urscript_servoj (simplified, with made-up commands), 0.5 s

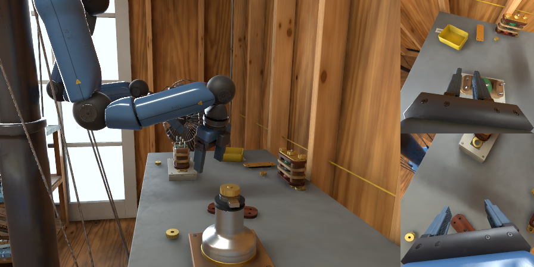R joints 4 5 100 21 -110 53, 448 -164 978, -7 34 -94, 77 62 16, 78. L joints -15 -32 129 -13 -53 -162, 392 175 1013, 71 0 -70, 0 -100 0, 27. Torso joints 832. Base. Camera 312 -972 1227, 13 97 -20, 99 -14 0
right: servoj([0.0626, 0.0900, 1.7528, 0.3636, -1.9216, 0.9205])
right: rq_move(44)
left: servoj([-0.2585, -0.5581, 2.2503, -0.2260, -0.9320, -2.8234])
left: rq_move(182)
set_torso([0.832])
set_base([0.000, 0.000, 0.0000])

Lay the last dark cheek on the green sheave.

right: servoj([0.1032, 0.2868, 1.3471, 0.1252, -1.8701, 0.3976])
left: servoj([0.0450, -0.4496, 2.0886, -0.2284, -0.7192, -2.8143])
left: rq_move(87)
set_base([0.000, 0.000, -0.0002])
